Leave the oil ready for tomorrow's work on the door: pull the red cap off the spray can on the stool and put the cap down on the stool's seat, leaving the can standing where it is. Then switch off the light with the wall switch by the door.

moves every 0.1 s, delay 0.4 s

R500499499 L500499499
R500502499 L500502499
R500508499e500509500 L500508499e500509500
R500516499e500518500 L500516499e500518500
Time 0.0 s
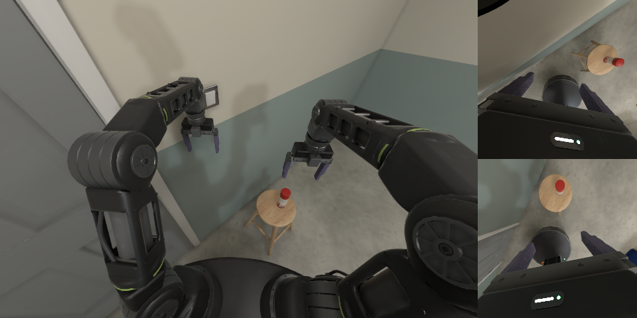C547 R561624341500600500600500492110e559539258 L465624378500600500600500492110e454548294

R500522499e499521500 L500522499e500522500
R499524499e499520501 L500524499e500521501
R499522498e500520501 L500522499e500520500
R500520498e500520500 L500519499e501520500
R501519499e499520500 L500519499e501520500
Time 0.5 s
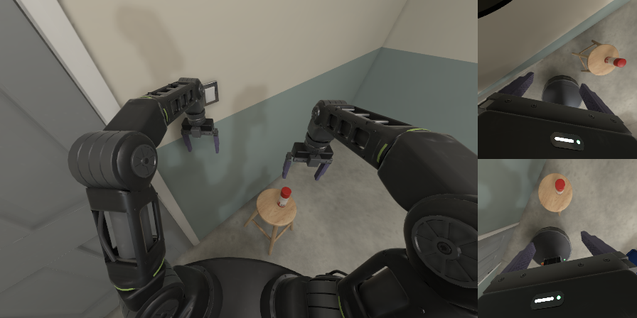C547 R561624341500600500600500492110e559538258 L465624378500600500600500492110e454547294

R500517499e500520500 L500517499e500520500
R500511499e501519499 L500511499e500519500
hold
hold
hold
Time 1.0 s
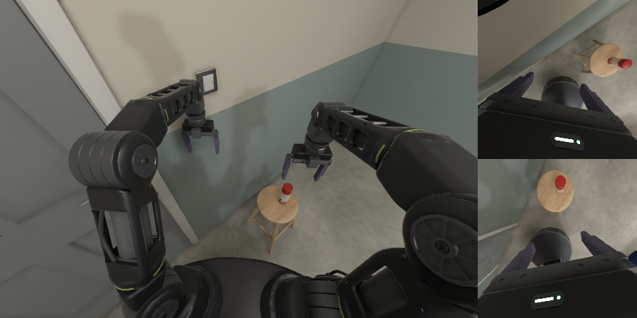C547 R561625341500600500600500492110e559539258 L465625378500600500600500492110e454549294

hold
hold
R498507501502500500500 L507505499501501500500
R495515503505499500500 L516511499503502499500
R493525506508498500500 L526517500505503498500
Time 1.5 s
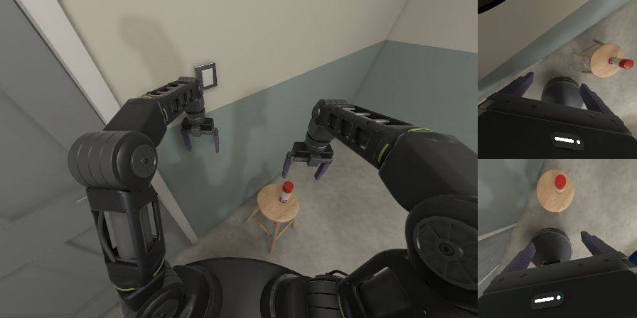C547 R561623341500600500600500492110e559539258 L465623378500600500600500492110e454549294

R491533509511498501500 L533522500506504498500
R490539511513498501500 L539526500507505498500
R490542512514498501500 L542528500508506497500
R491543512515498500500 L542528500508505497500
R493543512515497500500 L543528500508505497500
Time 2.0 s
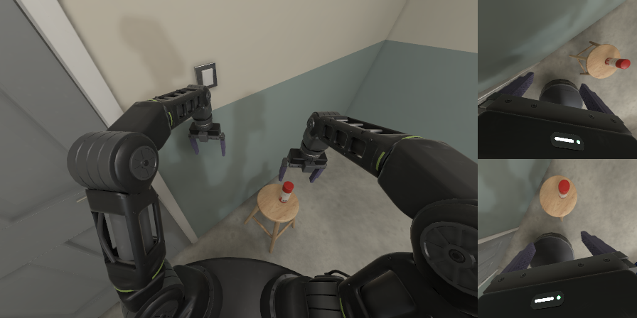C547 R559632343500600509600501494110e560539257 L474630378502600505599499488110e455548293

R496543512515497501500 L542528500508506497500
R498542512515497501500 L542528500508506497500
R501538510514498501500 L537525501507505497500
R503533508512498501500 L533521500506504498500
R505530507511498500500 L531520500506504498500
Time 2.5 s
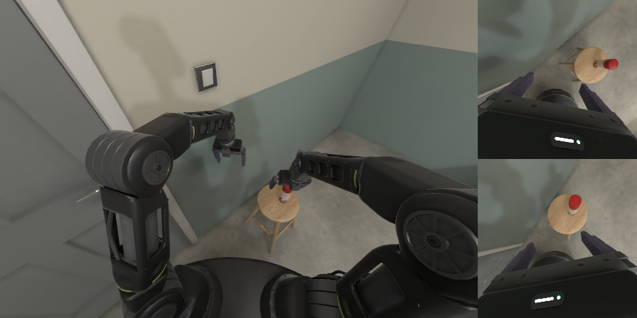C547 R554657350498594534600502499110e558540260 L497646378508598518597497478110e461548293

R508531507511498500500e522518536 L531521500506504498500
R509532507512498501500e523523541 L533521500506504497500
R513534507513498501500e517530546 L537523500507505497500
R515537508513497501500e514539551 L539526500508505497500
R519538508513497501500e516547550 L542528500508505497500
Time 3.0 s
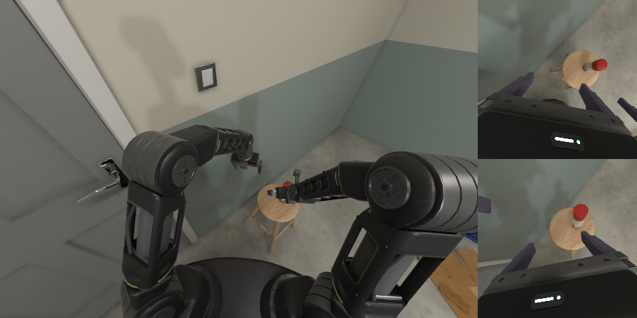C547 R556677356496584554600502504110e561544276 L517659379514595529595496469110e471551295

R523536507513497502500e519552544 L542527500508506497500
R526535506512498501500 L542527500508506497500
R527535505512498501500 L543527500508505497500
R527535506512498501500 L542527500508505497500
R526535507511498500500 L542527500508506497500
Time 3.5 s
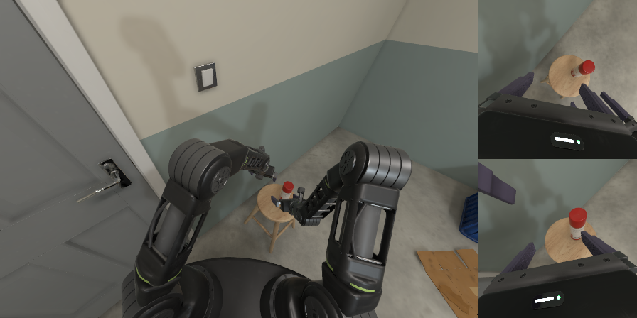C547 R566699361492567573600502509110e572569306 L541676379522589541591496458110e489561298

R523535509510498500500e535557502 L541527501507505497500
R520535511510498500500e546555489 L539528503507505497500
R516530513507499500500e535545487 L534526504506504498500
R509524514504500500500e518533492 L526523506505503498500
R503516512502500500500 L517517507
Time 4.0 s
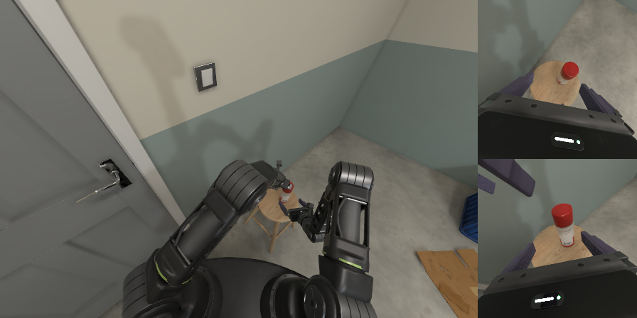C547 R579717365488552584599501513110e582594316 L562690379530582549586498449110e504573297

R500510509 L508511507
R499505505 L503505505
hold
hold
hold
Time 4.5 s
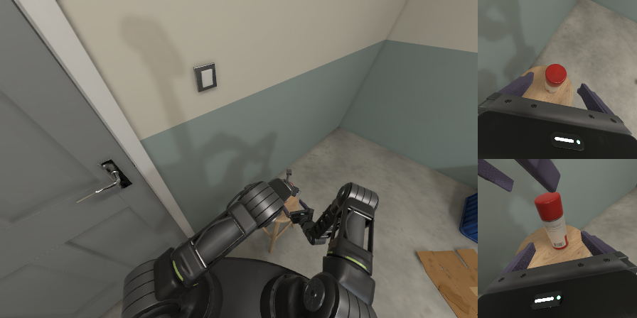C547 R585731372487544589599500515110e596616312 L577704382535577553583500445110e516592297

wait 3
R499498500 L498498500
hold
hold
R497503507 L502504503
R496507517 L504511508
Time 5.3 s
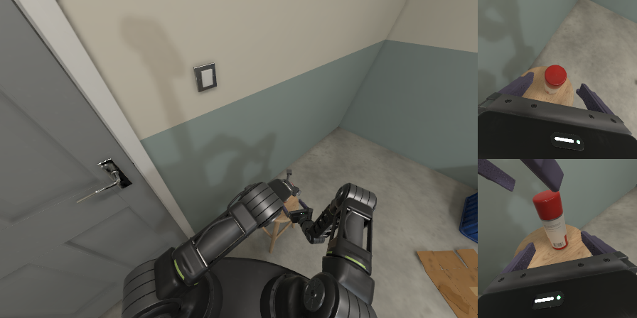C547 R585732373487544589599500514110e596618312 L578705383536577553583500445110e516594298

R495511527 L506518513
R493514533500500500460 L509521516501500500460
R493514534500500500460 L509521516501500500460
R494513531500500500460 L508519514500500499460
R495509522500500499460 L505513510
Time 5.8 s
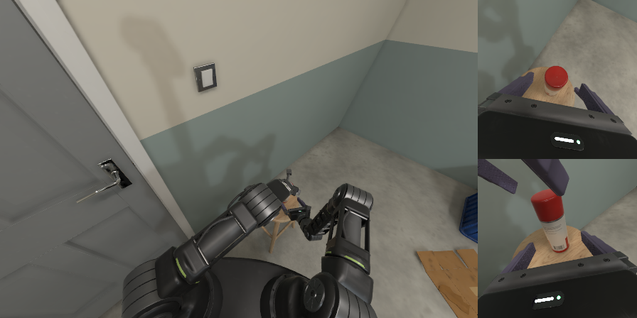C547 R584734378487544589599500515110e595619313 L579708386535577553583500445110e516598299

R497505513500501499460 L503507506500501500460
R499501506500501500460 L502502502501501500460
R499499501500500500460 L500500500501500499460
R499499499500500500460 L499499499500500499460
R499499499500500500490 L499499499500500500460
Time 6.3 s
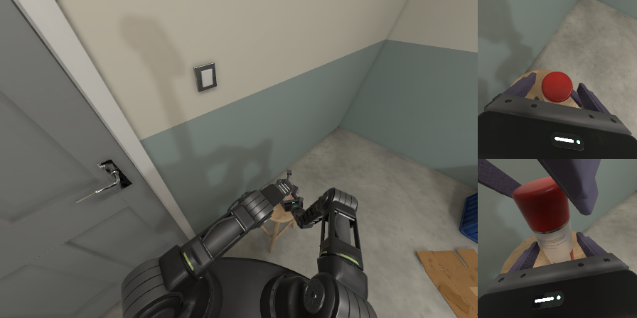C547 R581742394487544589599500515085e589629315 L584718393535577553583500445095e514616305

R499499500500500500490 L500499499500500500460
R499499500500500500490 L500499499500500500490
L499499499500500500490
L499499499500500500490
hold
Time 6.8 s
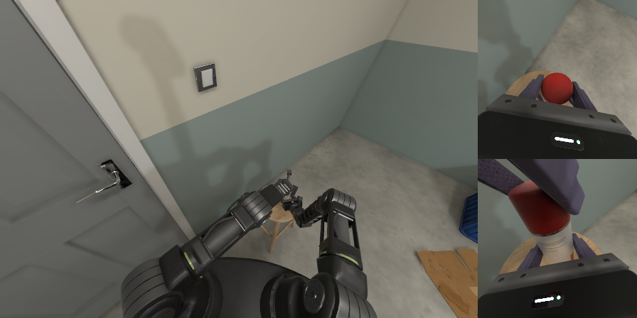C547 R581742395487543589599500514065e588630315 L584719394536577553583500444065e514618305

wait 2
L500496499
L500494499
L500490499
L500486499
L499485499
L499482499
L499481499
R500499499500500500525 L499483500
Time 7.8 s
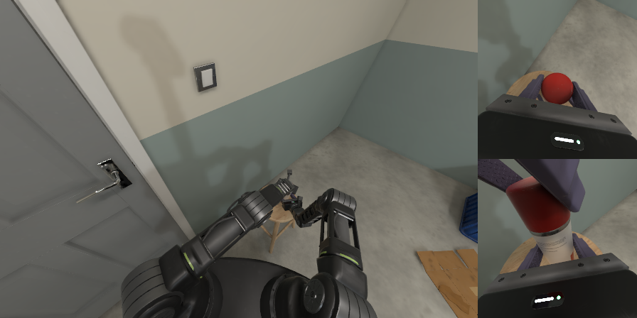C547 R580742395487544589599500514065e588630315 L584717394536577554583500444064e514616305

L499487500
L499492499
hold
hold
hold
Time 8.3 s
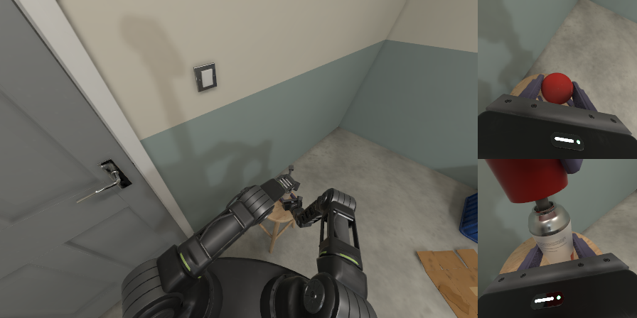C547 R580742395487543589599500514065e588630315 L584708394536577553583500444064e514608305

hold
hold
hold
R500495492500500499520 L491498498500502500500
R502490482 L482498495500504500500
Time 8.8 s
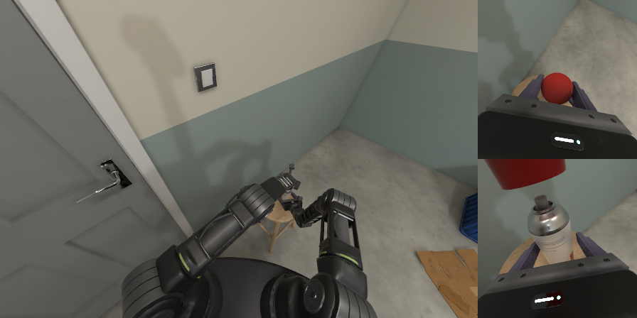C547 R581742395487544589599500514090e588630315 L584707394536577553583500444064e514606304

R504484471500500500500 L471499491500508500500
R507480463 L463501488500510500500
R516476465 L459506487499512500500
R526474470 L461515487499513500500
R536474480 L475529491500510499500
R540473488 L488542495500507499500
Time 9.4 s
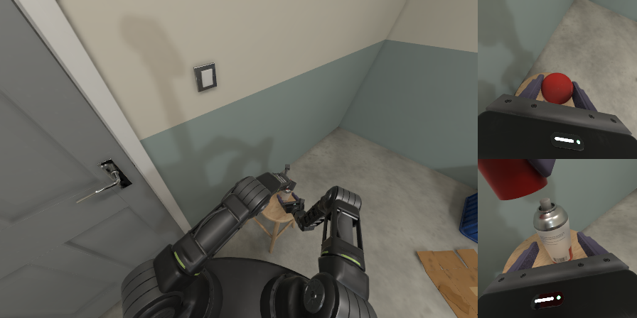C547 R582738388487544589599500514097e591624315 L576707392539577551579501439064e509599308

R532467493502498501500 L495548497500505500500
R517461496504497502500e505471491 L498548498500504500500
R495458500505497502500 L499547499500504499500
R475458505506496502500 L499545499500504499500
R471462506506496502500 L499538499500503500500
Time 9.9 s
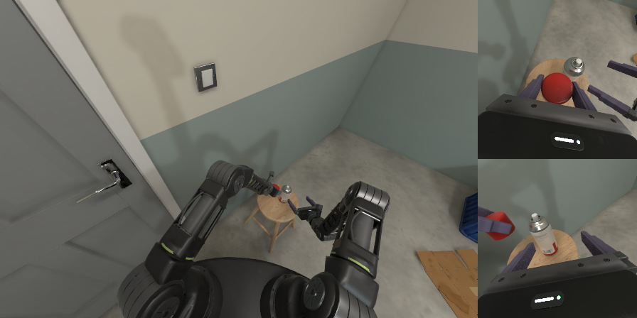C547 R599723373487544589599500514110e602607307 L560722387548577542565500424064e491604323

R476469504505497502500e504482490 L499530499500502500500
R483478503503498502500e506487490 L499520500
R490486501502498501500e501492496 L499512500
R494493500e500498499 L499506499
L499501499
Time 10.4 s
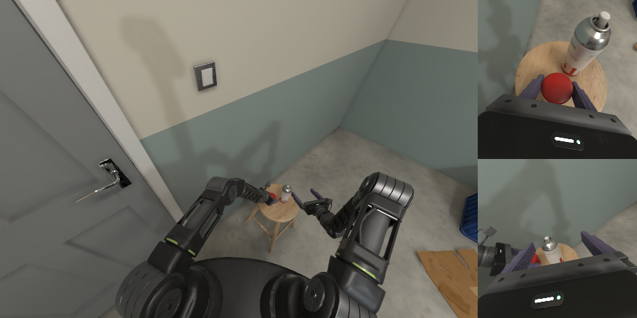C547 R594702374481536591598502520110e600594305 L561744386551577538560500420064e487625325

hold
R499499500
hold
hold
L500500499
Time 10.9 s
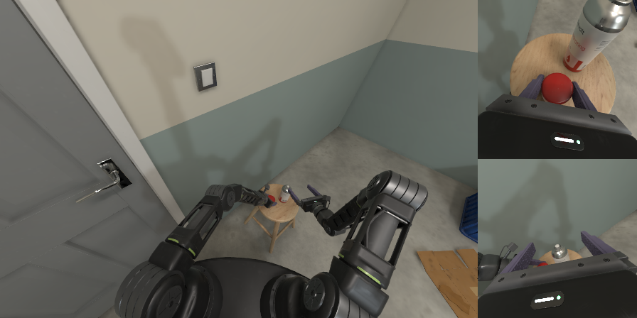C547 R589696375478533592597503523110e601590302 L561751387552577538559500419064e485633325

L500500498
hold
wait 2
R493491500501500501460 L500500499500500500526
R486482501503499501460
R479472503504497501460
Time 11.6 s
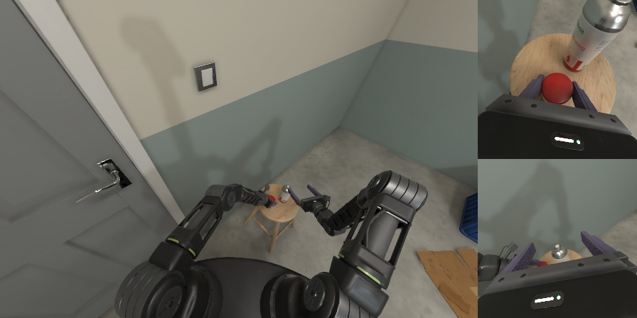C547 R589696375478533592597503523110e601590303 L561751387552577538559500420064e486633325

R473465505505496502460
R469460505506496503460
R467458505506496503460 L499497499
R467456505506496503460 L497490497
R467456505507496503460 L493480494
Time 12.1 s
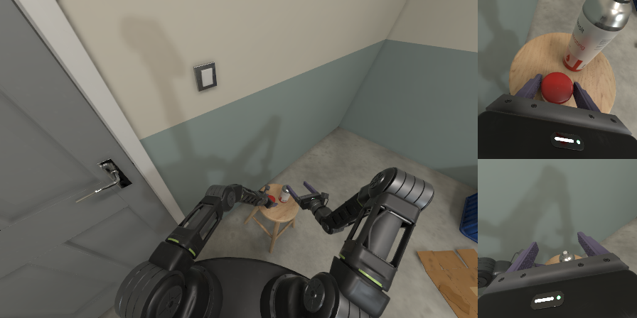C547 R582687376474528593597504526091e600585301 L561752386552577538559500420078e486633324

R466457505507496503460 L488468491
R466457505506495502460 L484459488
R466456504506495502460 L481454487
R466457504507496503500 L479454487500501500519
R467457504507496503500 L480460488
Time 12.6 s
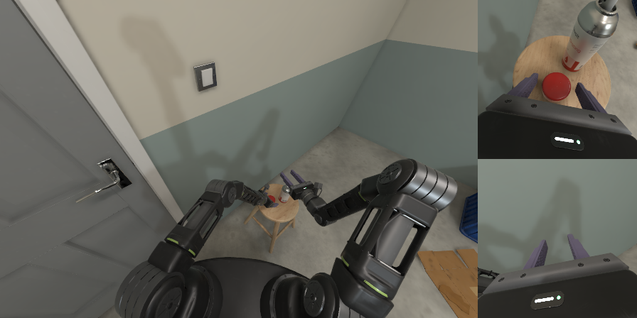C547 R564663380466515593594506533046e595572296 L559745384552577538559500420090e487627325

R467456504506495503500 L484466490
R467457504506496503500 L489476493
R466457504507496503500 L493485495
R467457504507496503500 L496493497
R467457504506496503500 L499497499
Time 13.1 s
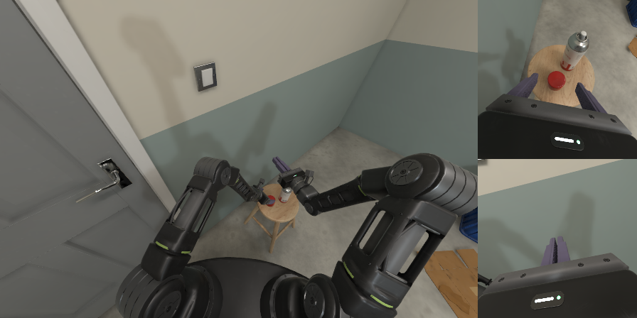C547 R545640383458503591591506542000e589561290 L548722378552576538559500419090e483598326

R467457504506496503500
R467456504506496502500
R467457504506496502500
R467457503507496503500
R467457503507495503500
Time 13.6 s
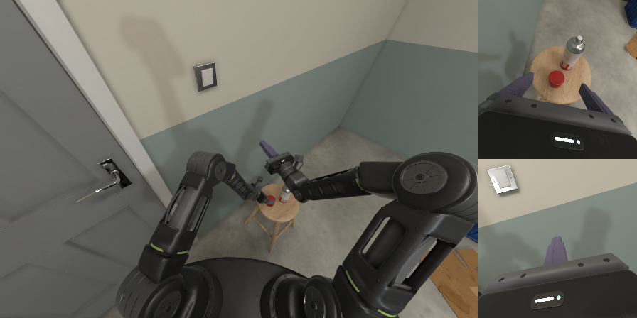C547 R525613386451488586587506550000e582553283 L546717377552576538559500419109e480590324

R467457503506495503500
R468457503506496503500
R468457504506496503500
R468457505506496502500
R469457505505497502500
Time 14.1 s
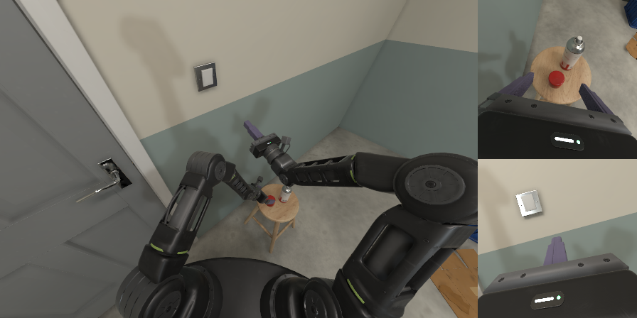C547 R509592389445477580582503557000e578550280 L546717377552576538559500419109e480590324

R470457507504497502500
R472458509504497502500
R478464510
R484470510501500500500
R490479508501500500500
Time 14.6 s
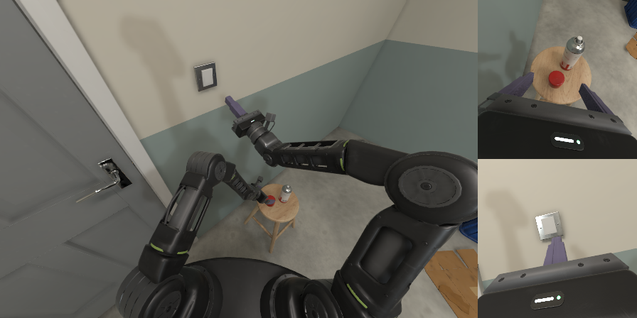C547 R491568392441466573578501563000e573549281 L546717377552576538559500419109e480590324

R495487505
R497494502
hold
hold
hold
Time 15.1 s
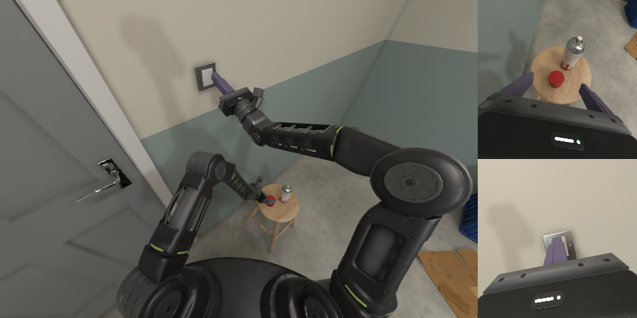C547 R482551398440462571576500565000e569549284 L546717377552576538559500419109e480590324

hold
hold
R500499498
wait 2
R500500499
hold
R499499500
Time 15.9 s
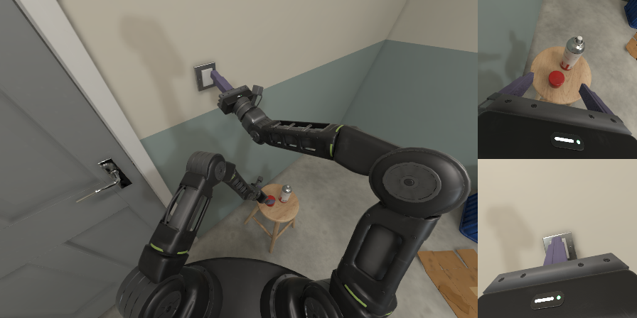C547 R481551398440463571576500564000e569550284 L546717377552576538559500419109e480590324

R493497503
R488496507
R488498508
R491499507
R494498505
R495499504
R497499502
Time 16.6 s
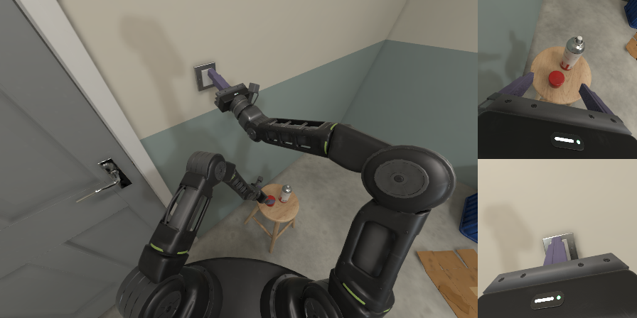C547 R478550401440463571576500565000e567550287 L546717377552576538559500419109e480590324

hold
hold
R504500493
R511500484500500500540
R517502472500500500540
R519506464500500500540
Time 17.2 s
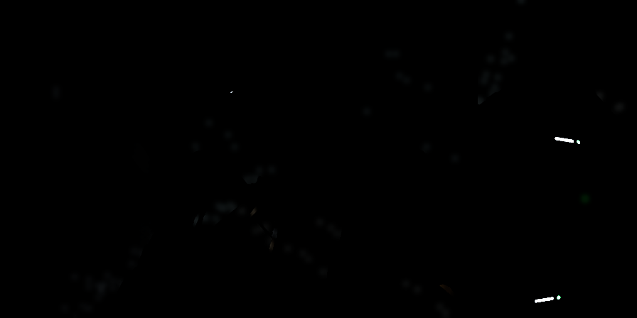C547 R476550404440463571576500565000e565552290 L546717377552576538559500419109e480590324

R517508465500500500540
R512508469501500500540
R508507478501500500540
R505504486500500500540
R502501493500499500540
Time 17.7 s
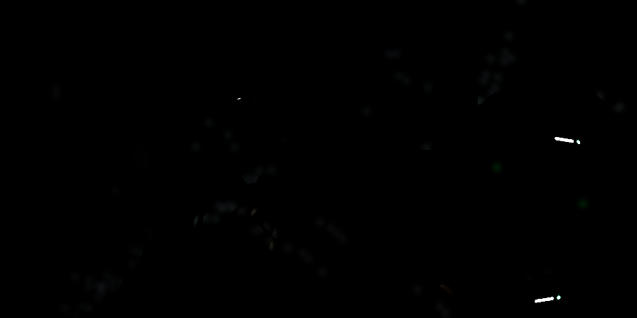C547 R482552393440463571576500564012e570548280 L546717377552576538559500419109e480590324

R500500497500499500540
R499500499500500500540
R499499499500500500540
R499499498500500500535
hold
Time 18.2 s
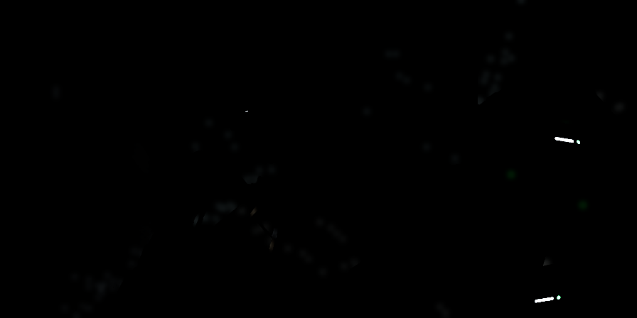C547 R487555382440462571576500565057e573545272 L546717377552576538559500419109e480590325

hold
hold
hold
hold
hold
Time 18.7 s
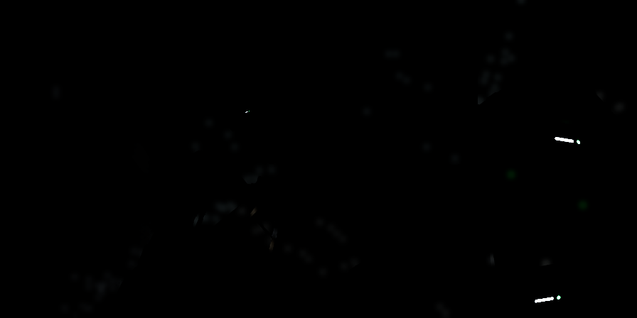C547 R487555382440463571576500565107e573545272 L546717377552576538559500419109e480590324

hold
hold
hold
hold
hold
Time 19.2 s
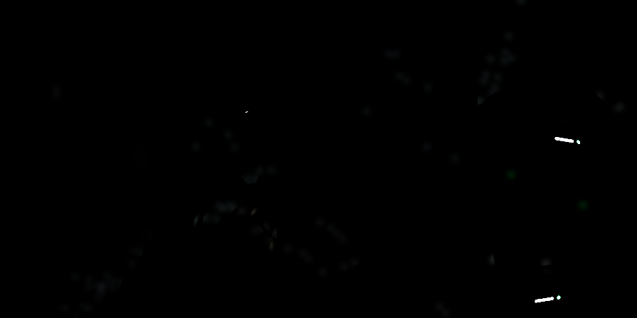C547 R487555382440463571576500565110e573545272 L546717377552576538559500419109e480590324

hold
hold
hold
hold
hold
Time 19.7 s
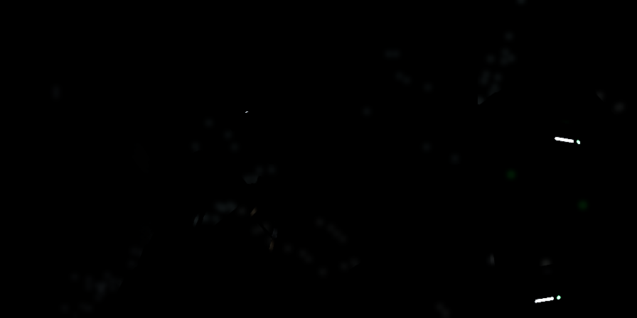C547 R487555382440463571576500565110e573545272 L546717377552576538559500419109e480590324

done
